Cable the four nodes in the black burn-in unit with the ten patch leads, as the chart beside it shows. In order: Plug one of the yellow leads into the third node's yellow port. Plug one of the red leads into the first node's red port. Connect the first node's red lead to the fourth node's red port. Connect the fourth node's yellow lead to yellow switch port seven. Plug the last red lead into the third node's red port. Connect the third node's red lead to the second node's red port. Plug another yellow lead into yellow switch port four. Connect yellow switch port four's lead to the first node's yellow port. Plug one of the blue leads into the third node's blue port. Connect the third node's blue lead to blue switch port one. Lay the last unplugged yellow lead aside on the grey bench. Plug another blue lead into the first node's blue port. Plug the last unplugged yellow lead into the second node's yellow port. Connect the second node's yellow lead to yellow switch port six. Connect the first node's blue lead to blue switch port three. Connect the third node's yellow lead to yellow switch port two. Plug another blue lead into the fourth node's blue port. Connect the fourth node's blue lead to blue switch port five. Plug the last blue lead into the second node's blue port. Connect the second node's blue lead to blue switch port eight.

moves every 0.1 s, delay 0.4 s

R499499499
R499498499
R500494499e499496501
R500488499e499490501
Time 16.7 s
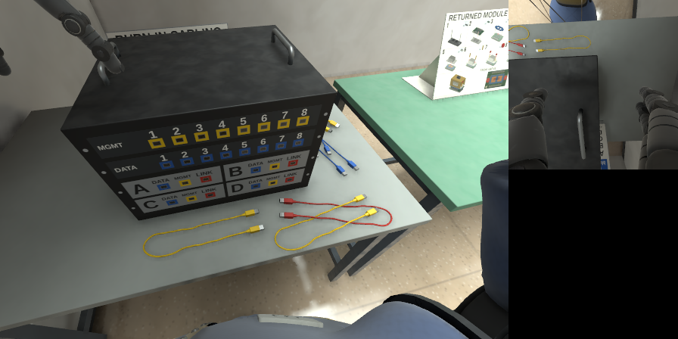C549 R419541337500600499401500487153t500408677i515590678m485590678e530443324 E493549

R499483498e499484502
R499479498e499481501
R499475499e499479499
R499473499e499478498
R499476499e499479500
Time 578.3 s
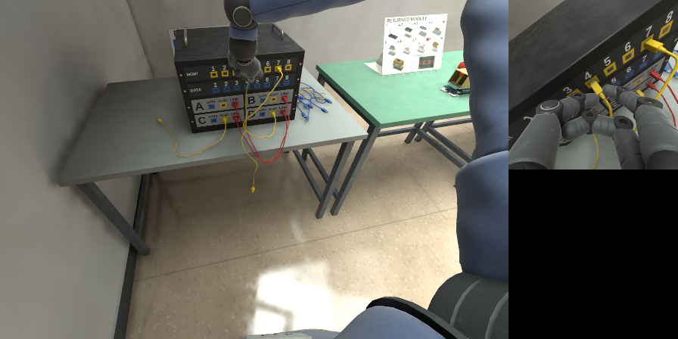C546 R490590456497563578587540471000t500499669i515525678m485475619e592498369 E486546

Rt500487502i500501500
Rt500489501
Rt500489500i500503500
Rt500494499
Rt500498498
R499498498t500503497
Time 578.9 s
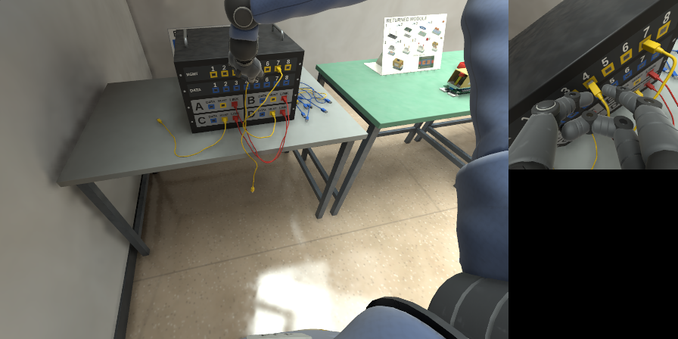C546 R491590457497563578586540470000t500487672i515525678m485475619e592498369 E486546

Rt500504498
hold
hold
R499498496
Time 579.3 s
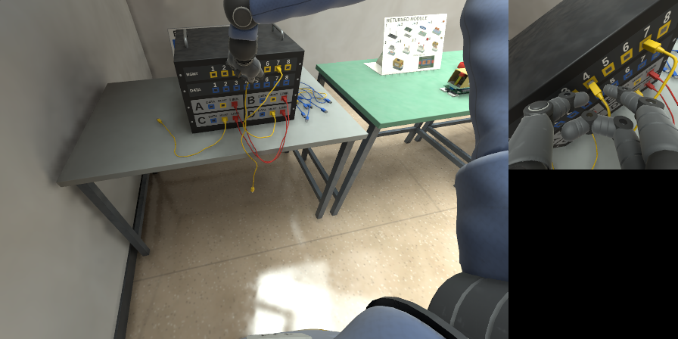C546 R491590456498563578586540470000t500482670i515527678m485475619e592498369 E486546

R500498495
R500498496
hold
hold
Rt500513498i500490500
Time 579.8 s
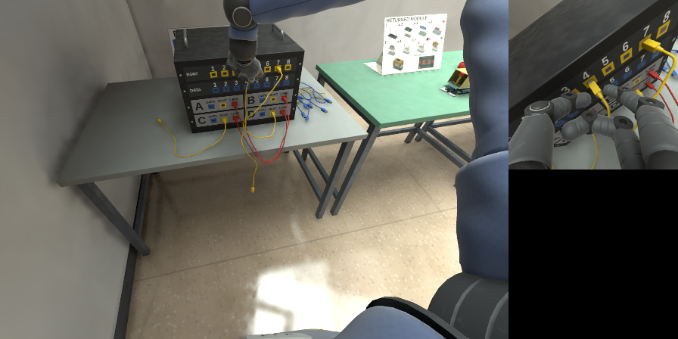C546 R490590456498563578586540470000t500485669i515527678m485475619e592498368 E486546

Rt500516496i500481493
Ri500481493
Rt500510496i500482492
Rt500515491i500482492
Rt500518490
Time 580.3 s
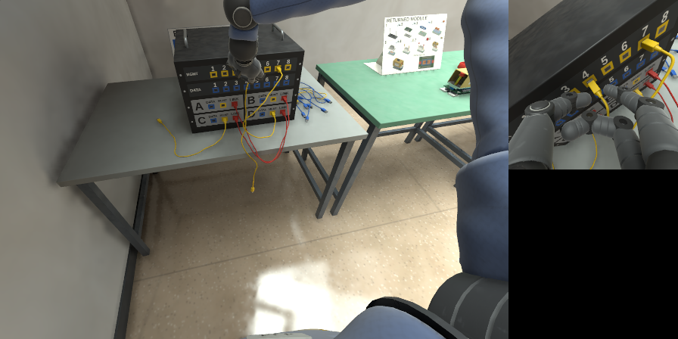C546 R491590455498563578586540470000t500488669i515525678m485475619e592497368 E486546

Rt500520488
Rt500520488
Rt500520488
hold
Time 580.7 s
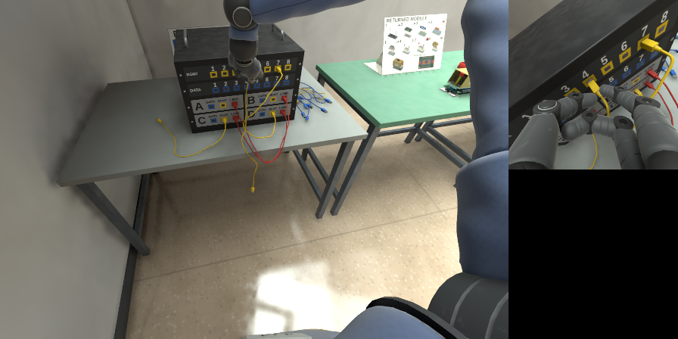C546 R491590455498563578586540470000t500495668i515519676m485475619e592497368 E486546

hold
hold
R499499500
R497498502
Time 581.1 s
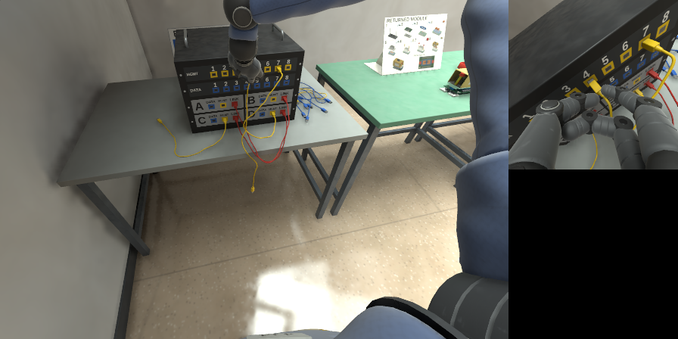C546 R491590455498563578586540470000t500499668i515522677m485475619e592497368 E486546

R497498502
hold
hold
R497499504
R496499506
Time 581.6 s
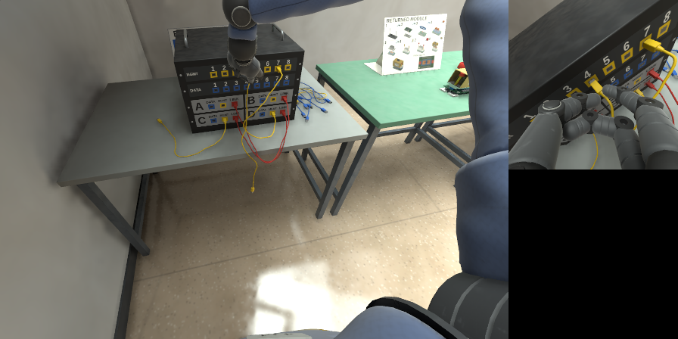C546 R490590456498563578587540470000t500501668i515525677m485476620e592497369 E486546

R496499505t500498498
Rt500492500
Rt500489501
Rt500492500
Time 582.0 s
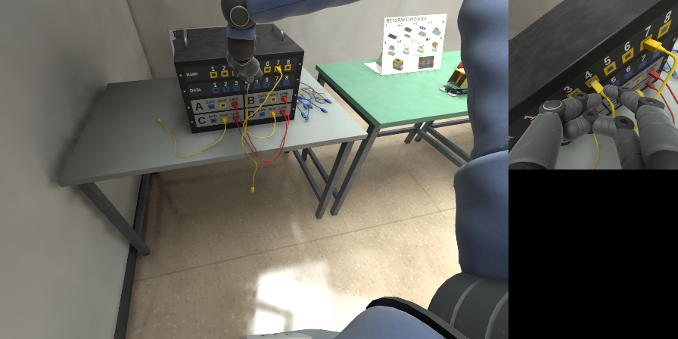C546 R490590456498563578586540470000t500502667i515526677m485476620e591497369 E486546

Rt500500497
R497497499t500508494
R499497495t500510497
R500498494t500518492
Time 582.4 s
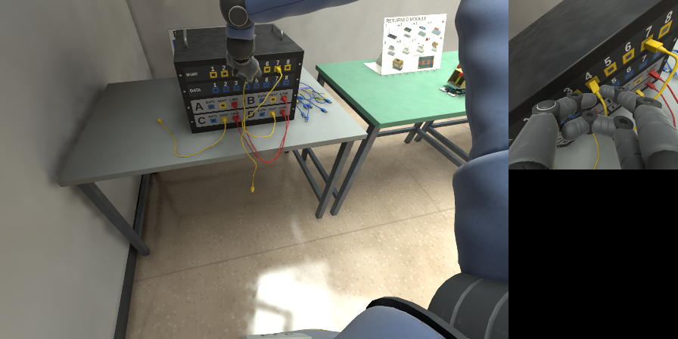C546 R489590457499563578586540469000t500493668i515518674m485475619e590498370 E486546

R500498494t500520490
Rt500521488
Rt500520487
Rt500505497
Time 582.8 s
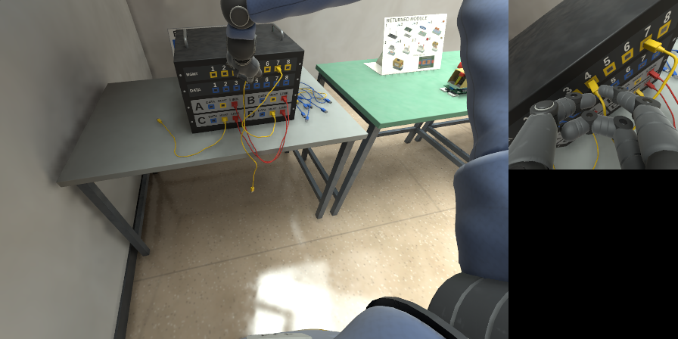C546 R490590456498563578586540469000t500494667i515517675m485475619e591498369 E486546

Rt500497502
Rt500495503
Rt500495503
hold
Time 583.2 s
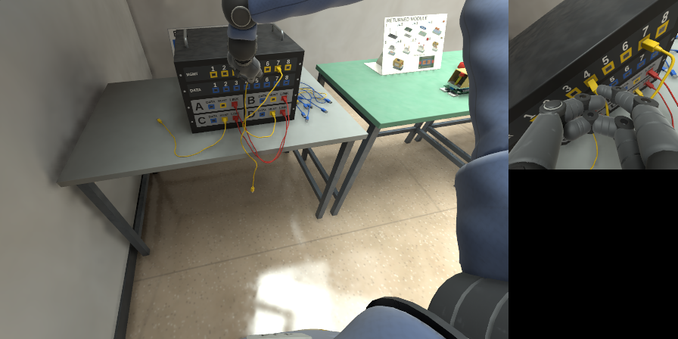C546 R490590455498563578586540470000t500508661i515515674m485477620e592497369 E486546

Rt500489506i500509499
Rt500485506
Rt500485506i500513502
Rt500491502i500516503
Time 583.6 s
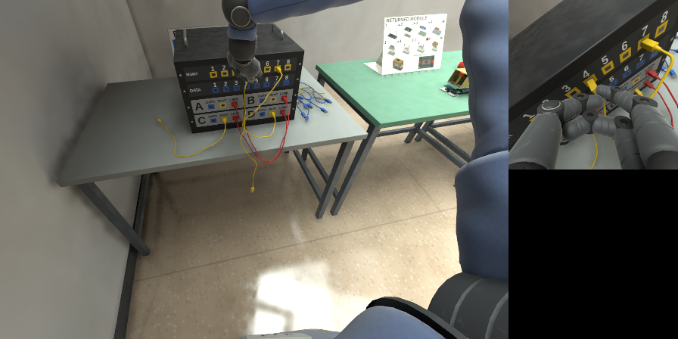C546 R490590455498563578586540470000t500504662i515513674m485476619e591497369 E486546

Ri500516503
Ri500510503
Ri500504502
hold
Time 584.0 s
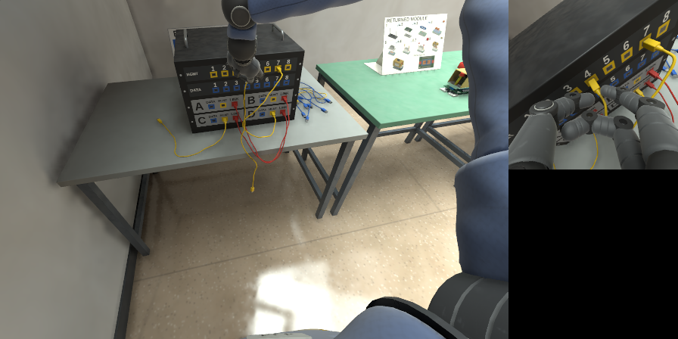C546 R490590455498563578586540470000t500490668i515523674m485475619e592497369 E486546

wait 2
R500494493
R502489486
R504484477
R505481470e509487490
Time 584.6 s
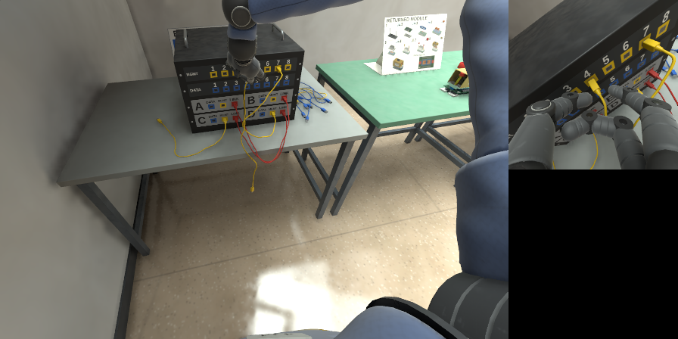C546 R490590455498563578586540470000t500487669i515535678m485475619e592497369 E486546

R506481466e509485489
R506484466e505477486
R505488472e500473485
R503491480e500481489
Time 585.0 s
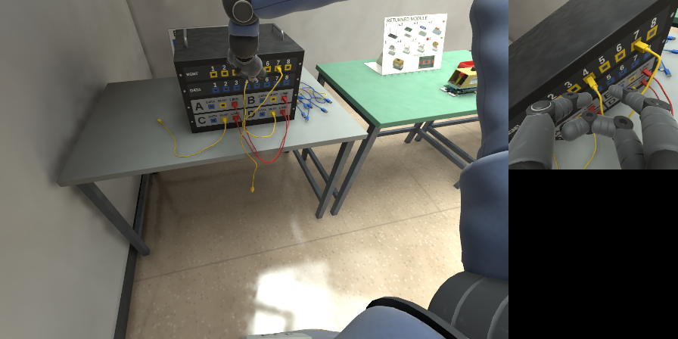C546 R492586448498563578586541470000t500487669i515535678m485475619e594495367 E486546

R501495489e501493495
hold
hold
hold
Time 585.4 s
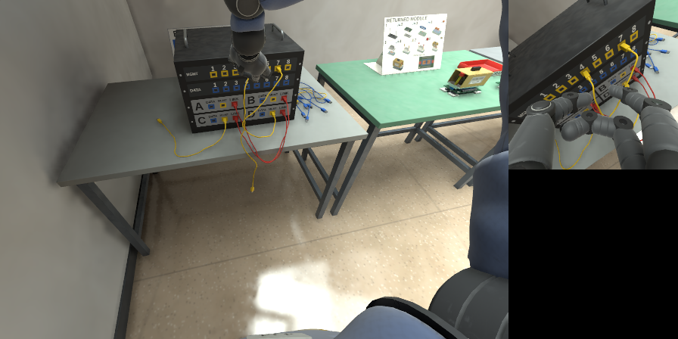C546 R494580436497562578586541470000t500487669i515535678m485475619e595485361 E486546

Rt500491500i500495500
hold
hold
hold
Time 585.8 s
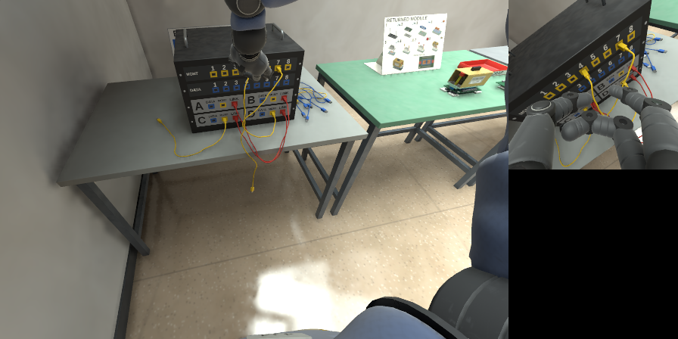C546 R495579435498563578586540470000t500487669i515535678m485475619e595482359 E486546

hold
hold
hold
hold
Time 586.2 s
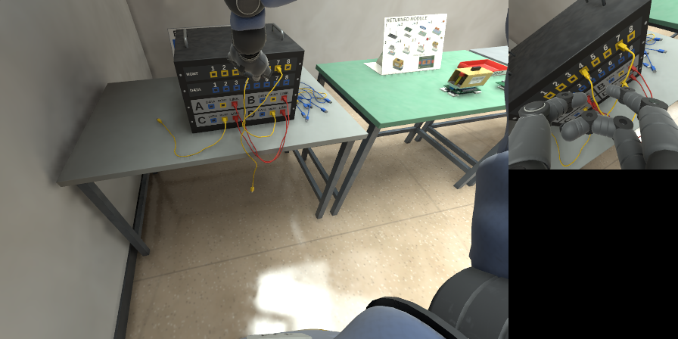C546 R495579435498563578586540470002t500478669i515530678m485475619e595482359 E486546

hold
R500498498499501505500
R500499498497502510500
R502501497494503516500
R504503495491504522500
R506508491488506526500e555534492
R508515486486507527500e558540490
R508517483487507528500e561545486
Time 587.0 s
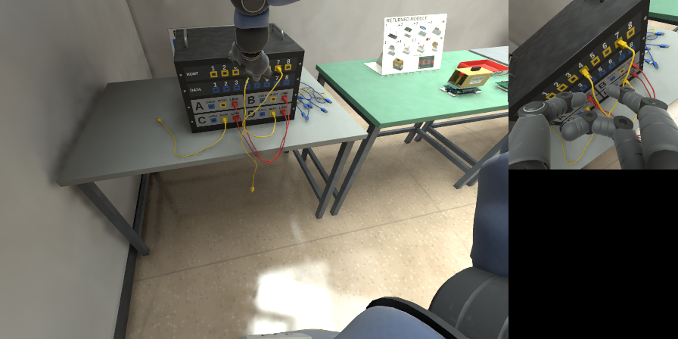C546 R495579435495564576583546468002t500478669i515530678m485475619e600484359 E486546

R509519482488507530500e564551481
R510520481489508530500
R510524479488509530500
R510526477487510529500
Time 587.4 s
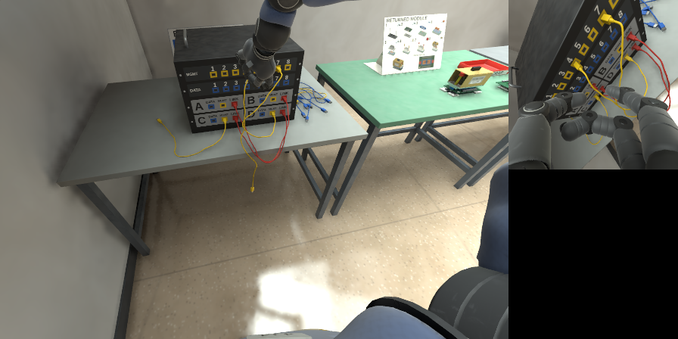C546 R496583432480570568564562454002t500478669i515530678m485475619e619496356 E486546

R511528475485511527500
R512530473484512526500e542544470
R513532471484513525500e537539469
R514535469482514524500
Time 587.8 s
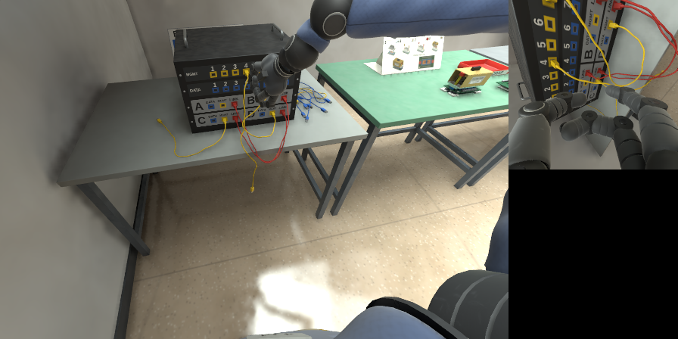C546 R500593423456568559522572434002t500478669i515530678m485475619e642516348 E486546

R514538467481515523500
R514539466480515521500
R514540467480515519500
R511548473480516517500e514523483
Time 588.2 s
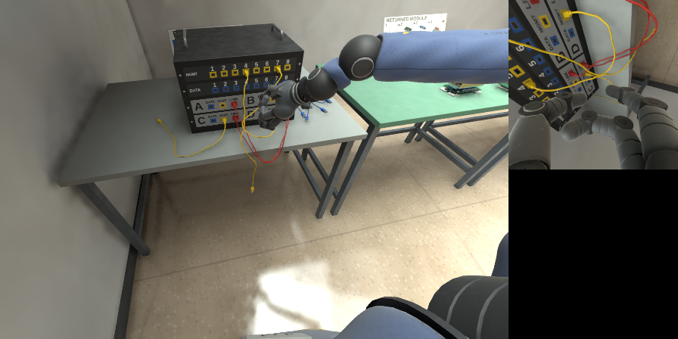C546 R505606413443562554484557419002t500478669i515530678m485475619e658534338 E486546

R507558481480517514500
R503564490480516512500
R501567496482515510500
R500566498484515509500e488525515
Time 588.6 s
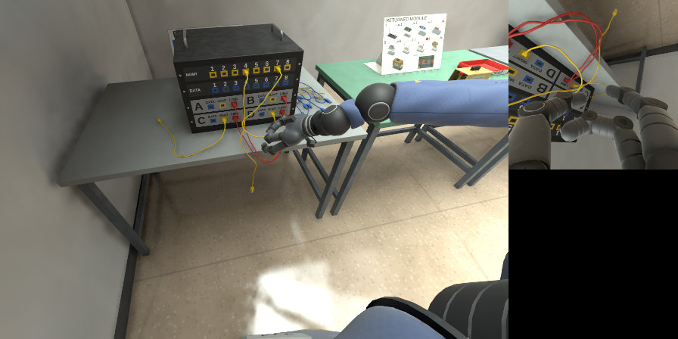C546 R511622399437558551452522415002t500478669i515530678m485475619e668548327 E486546

R500566498484516509500e485523518
R499566498486517509500e482528519
R499565499488517507500e482532518
R498565501490515505500e478535519
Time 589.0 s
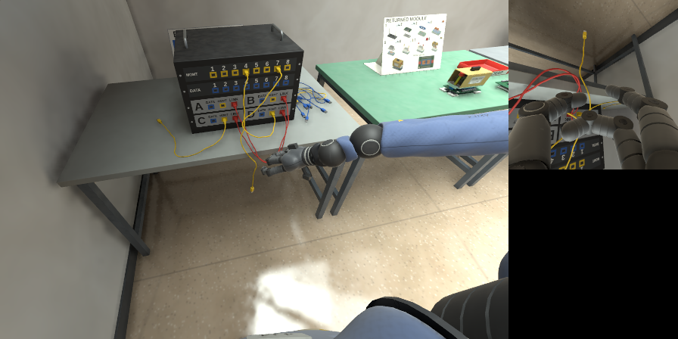C546 R513649394438561549431488428002t500478669i515530678m485475619e667557329 E486546

R495564504492513504500e475534521
R490557513495510502500e471531524
R487547522497506501500e469526524
R486533523499503500500
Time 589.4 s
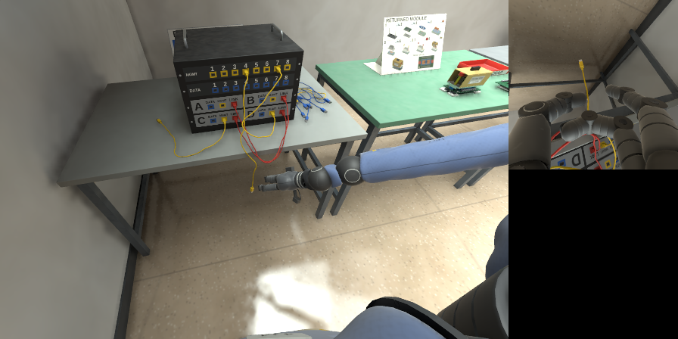C546 R513678394443565550419466452002t500478669i515530678m485475619e659569337 E486546

R489518518
R494507509
R498500502500500500500
hold
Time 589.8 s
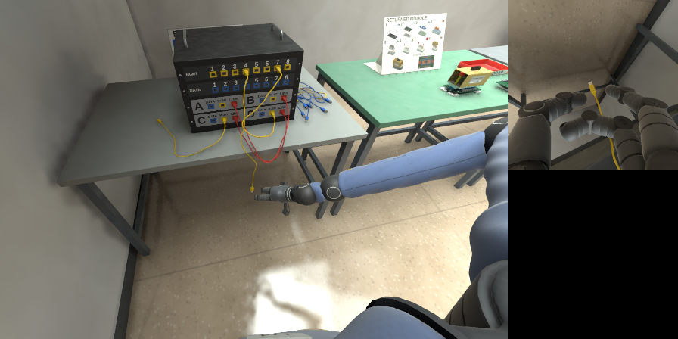C546 R510700398447567552415459467002t500478669i515530678m485475619e647582347 E486546

hold
hold
hold
R500499500
